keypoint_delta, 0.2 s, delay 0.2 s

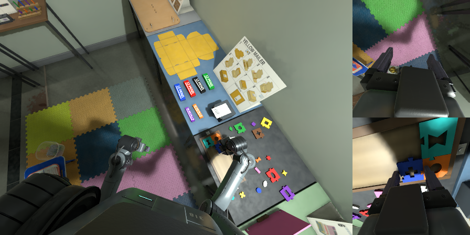R 304 806 59, 0 100 0, -39 0 92, 67. L -228 775 58, 0 100 0, 96 0 -29, 94. Base. Camera 833, 0 95 31, 100 0 0

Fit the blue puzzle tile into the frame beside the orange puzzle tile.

R500496500490500524511500475 L500500500 B500500500
